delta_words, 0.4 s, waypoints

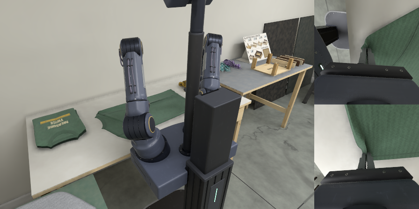R 260 754 1283, 0 100 0, -53 0 85, 4. L -96 754 913, 0 100 0, -53 0 85, 3. Base. Camera 1589, -1 50 87, 100 3 0

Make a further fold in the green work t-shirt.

R left 2 down 3 away 4 tipaway 0 open 2 L left 3 down 3 away 4 tipaway 0 open 2 B500500500
